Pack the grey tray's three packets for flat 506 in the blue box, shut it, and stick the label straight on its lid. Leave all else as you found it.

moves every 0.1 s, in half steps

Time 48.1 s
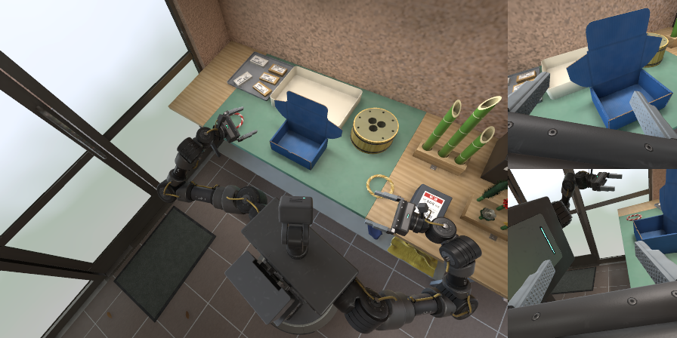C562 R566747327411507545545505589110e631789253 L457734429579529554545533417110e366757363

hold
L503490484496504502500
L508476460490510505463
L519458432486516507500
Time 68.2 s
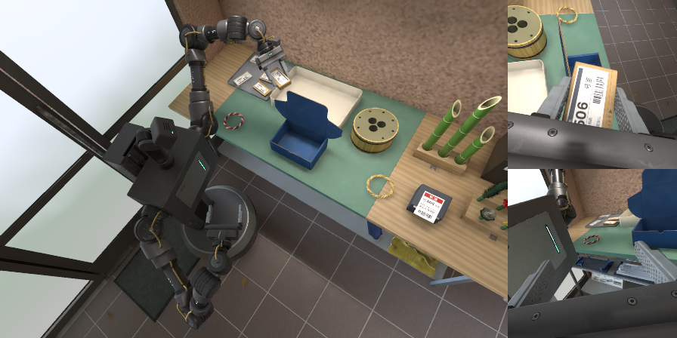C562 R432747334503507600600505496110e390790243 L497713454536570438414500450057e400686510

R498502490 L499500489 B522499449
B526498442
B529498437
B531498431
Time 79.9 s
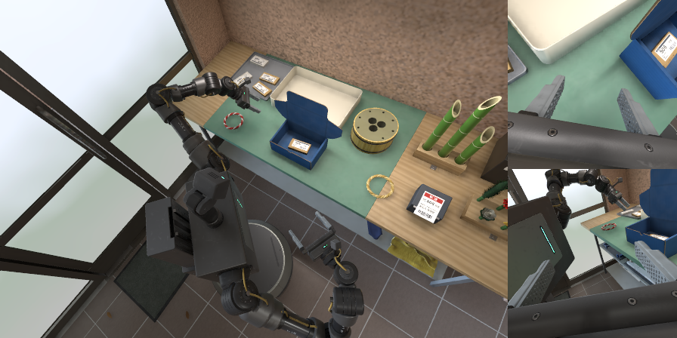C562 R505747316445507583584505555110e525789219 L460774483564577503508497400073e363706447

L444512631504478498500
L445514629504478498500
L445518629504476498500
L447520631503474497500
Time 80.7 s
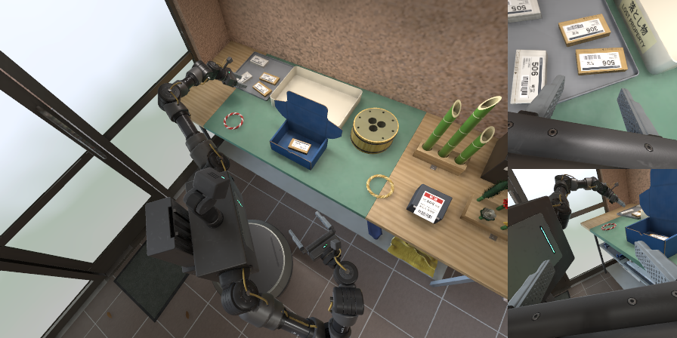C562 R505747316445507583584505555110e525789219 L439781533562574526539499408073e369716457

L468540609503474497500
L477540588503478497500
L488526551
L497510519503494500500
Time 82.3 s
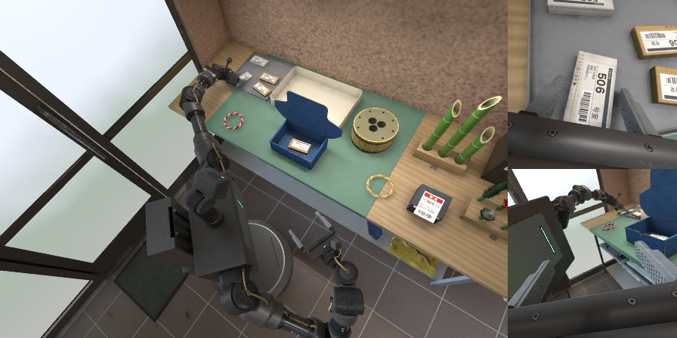C562 R505747316445507583584505555110e525789219 L433803562557571542559500419073e384736469

L502506501
L500502500
hold
L498498499500500500496
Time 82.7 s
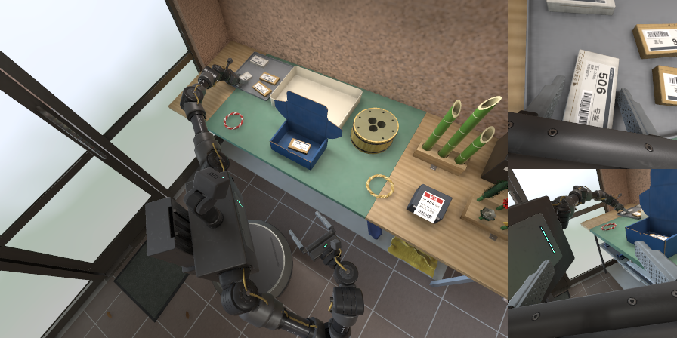C562 R505747316445507583584505555110e525789219 L433804562557571542559500420073e385737469

hold
L500500500
L500500500500500500496
hold
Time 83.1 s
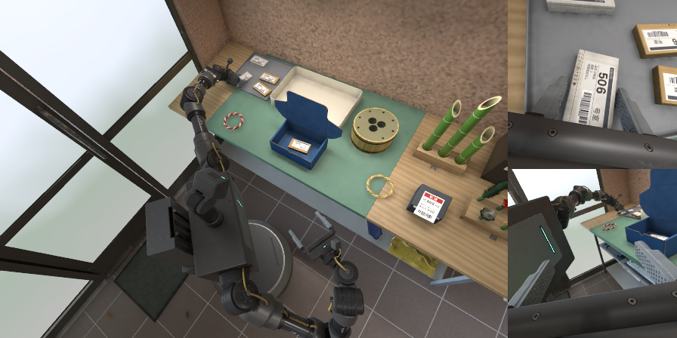C562 R505747316445507583584505555110e525789219 L433804562557571542559500420065e385737469

L500500500500500500496
hold
L500500500500500500496
hold
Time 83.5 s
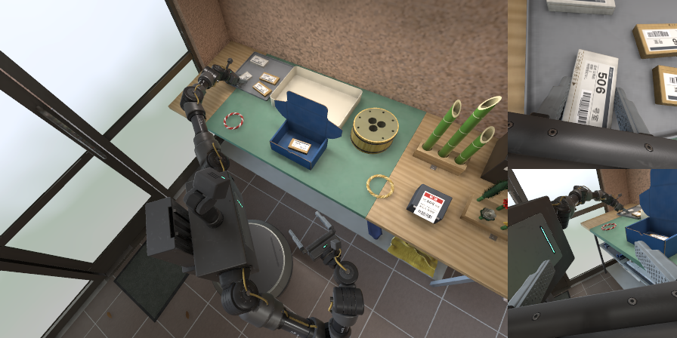C562 R505747316445507583584505555110e525789219 L433804563557571542559500420057e385737469

L500498500500500500496
hold
L500498500500500500496
hold
L500500497500500500506
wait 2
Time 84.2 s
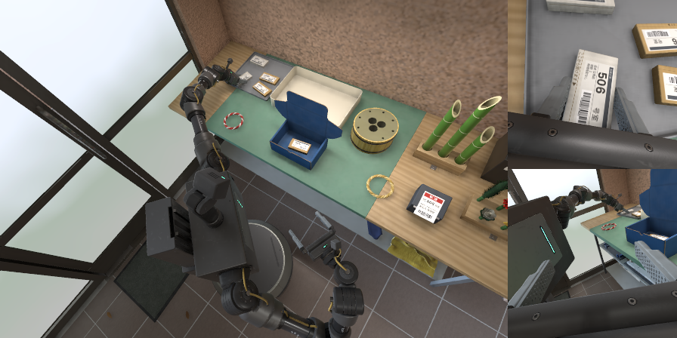C562 R505747316445507583584505555110e525789219 L433804562557571542559500420057e385737469

hold
L502472491498502499500
L508444475496506499500
L517428441491514498500e464450477
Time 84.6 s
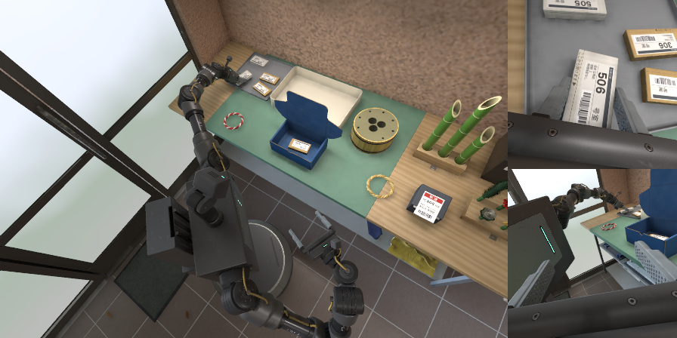C562 R505747317445507583584505555110e525789219 L434797559558571539557498418057e383733468

L529432404487522497500e451448468
L534446379484526497500
L538460369484530497500
L539474365485530495500
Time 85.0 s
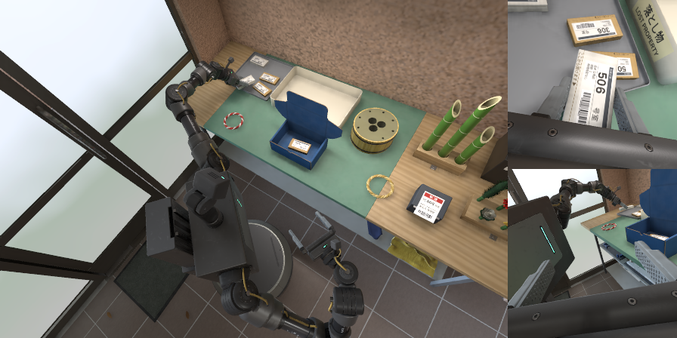C562 R505747316445507583584505555110e525789219 L441787536565573522542489410057e373723461

L537480364485530495500
L536484362488530495500
L536486362490530497500
L539488362493528496500
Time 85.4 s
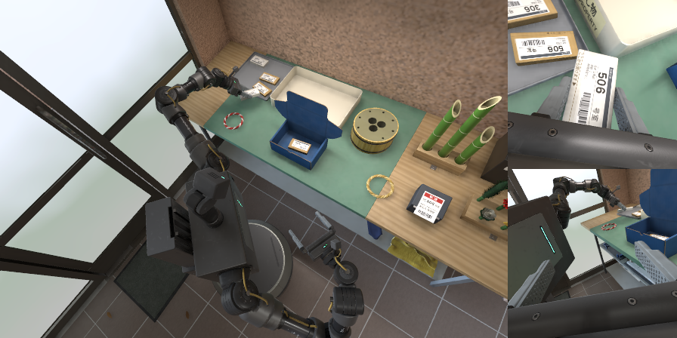C562 R505747316445507583584505555110e525789219 L449784509569572503523482404057e365717454

L539488365494526495500e468494473
L543488366495526493500e471504478
L548488367495526493500
L555486371494526492500
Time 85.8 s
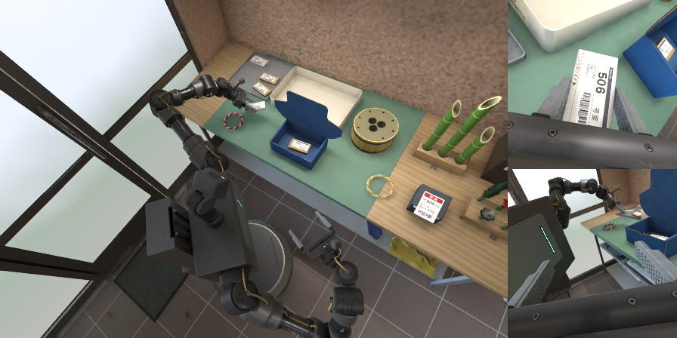C562 R505747316445507583584505555110e525790219 L458781482571570489506479402057e359717449

L561482376494526492500
L568480380495528490500
L577480382496528489500
L586482392499528489500
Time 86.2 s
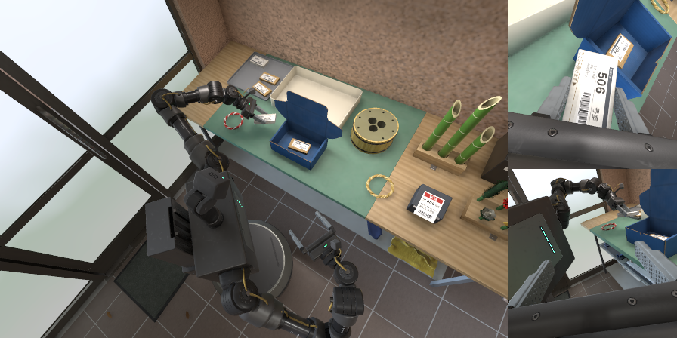C562 R505747316445507583584505555110e525790219 L472778458572565474486477404057e362718452

L593484400503526490500
L598488410511526493500
L601490418515526495500e605554568
L601492428518524497500
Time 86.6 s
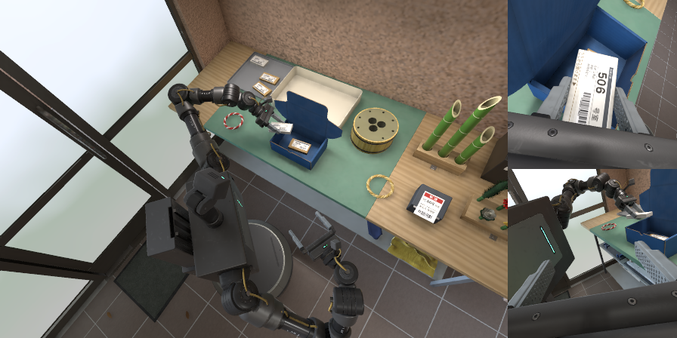C562 R505747316445507583584505555110e525790219 L492775441569564466468486407057e377726464

L596496437518522500500
L581500451517518501500
L569502462516514500500
L560508467514512502500
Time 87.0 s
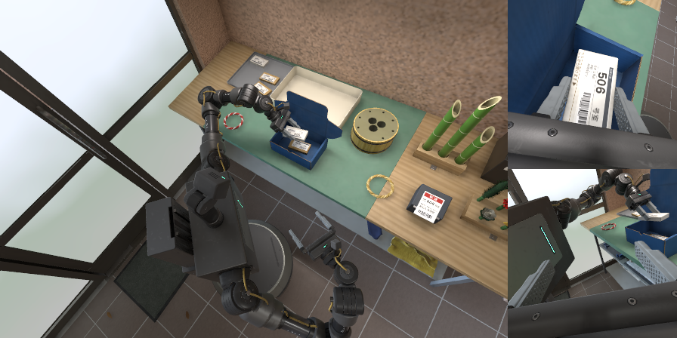C562 R505747316445507583584505555110e525790219 L508776431565568466456496410057e406746475

L553514472514510502500
L534510482509508502500
hold
L498500499
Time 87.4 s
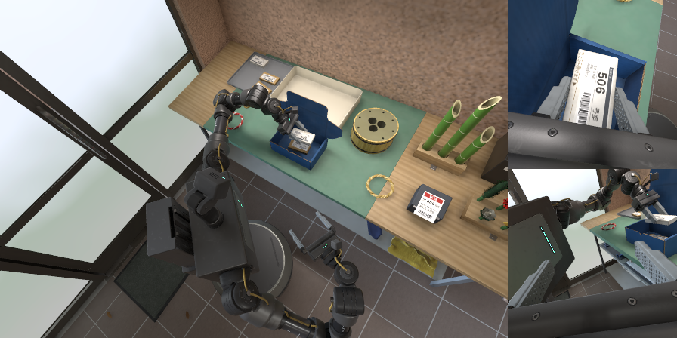C562 R506747316445507583584505555110e525790219 L514777428562571466452500412057e422755475

hold
hold
hold
L500524500
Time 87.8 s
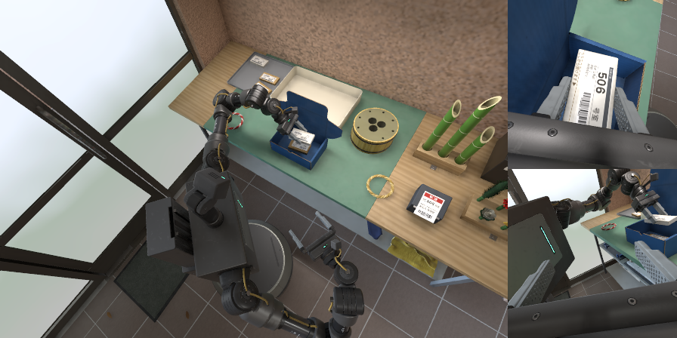C562 R506747316445507583584505555110e525790219 L514778428562571466452500412057e422755475

L500550500
L500572500
L499580502500498500500
L499570502
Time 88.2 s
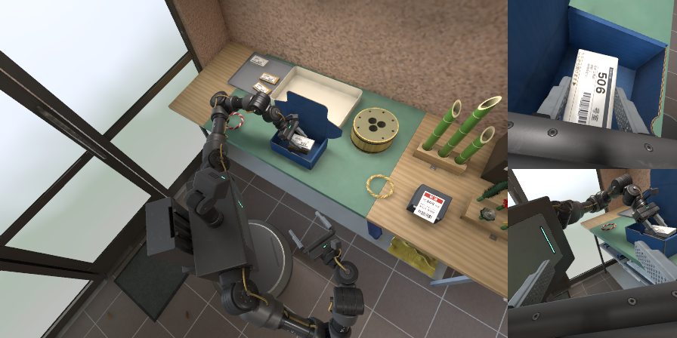C562 R505747316445507583584505555110e525790219 L514791428562571466453500412057e417757475

L500550500
L500530500
L500518500501500498516
hold
